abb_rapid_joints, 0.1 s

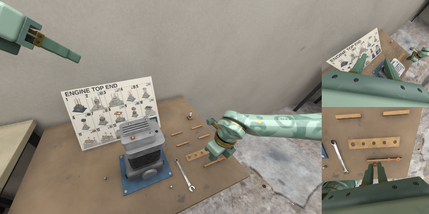R joints 98 51 -111 118 -127 83 15, 424 -224 70, 0 0 -100, 51 -86 0, 13. L joints 103 61 -48 117 -120 106 -9, 493 233 466, 58 -39 -71, -56 -83 0, 51. Torso joints 264. Base. Head 0 41. Camera 181 0 566, 75 0 -66, 0 -100 0
T_ROB_R: MoveAbsJ [98.3,50.9,-111.5,118.1,-126.7,83.1,15.4], vmax, fine, tool0;
T_ROB_R: g_MoveTo 12.7;
T_ROB_L: MoveAbsJ [103.1,61.2,-47.8,117.4,-119.9,106.1,-9.3], vmax, fine, tool0;
T_ROB_L: g_MoveTo 50.5;
Set_torso [263.5];
Set_base [0.0,0.0,0.0];
Set_head [0.1,41.4];

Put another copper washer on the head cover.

T_ROB_R: MoveAbsJ [104.5,44.5,-110.5,117.1,-118.9,87.3,-3.0], vmax, fine, tool0;
T_ROB_R: g_MoveTo 0.0;
Set_base [0.0,0.1,0.0];
